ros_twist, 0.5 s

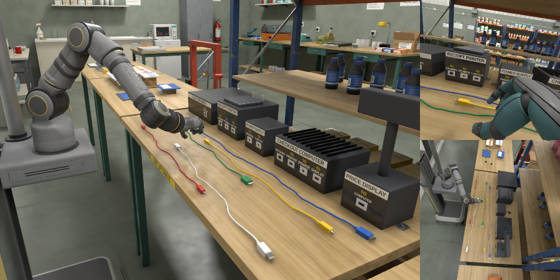R 481 -213 72, 29 57 -76, 96 -20 21, 24, tips 13 14 104, 13 65 105, 5 37 62. Base. Camera 67 -1182 444, 41 84 -35, 90 -44 0

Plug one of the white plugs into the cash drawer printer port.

twist: {linear: {x: -0.038, y: 0.063, z: -0.018}, angular: {x: 0.38, y: 0.16, z: 0.13}}
gripper: {position: 0.024}
thumb: {thumb_x: 0.000, thumb_y: 0.000, thumb_z: 0.000}
index: {index_x: 0.000, index_y: 0.000, index_z: 0.000}
middle: {middle_x: 0.000, middle_y: 0.000, middle_z: 0.000}
cmd_vel: {linear: {x: 0.000, y: 0.000}, angular: {z: 0.000}}
